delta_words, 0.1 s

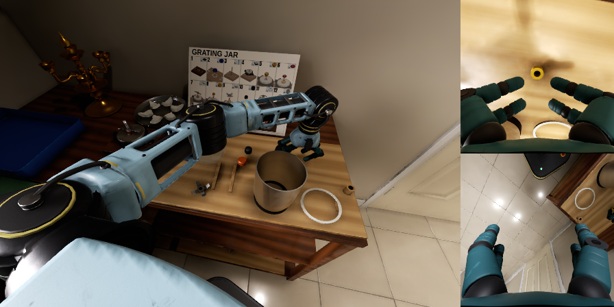R 420 146 22, 0 100 0, -48 0 88, 112, tips 19 -66 131, 19 66 131, -19 66 131, -19 -66 131. L 228 490 408, 0 100 -1, 100 0 -4, 32, tips 19 24 109, 19 -24 109, -19 -24 109, -19 24 109. Base. Head 33 49. Camera 526, 0 75 66, 100 0 0

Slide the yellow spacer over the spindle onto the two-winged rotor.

R right 0 tipaway 0i500500500m500500500r500500500 L left 3 down 8 near 1 cw 9 close 1i500500500m500500500r500500500 B500500500
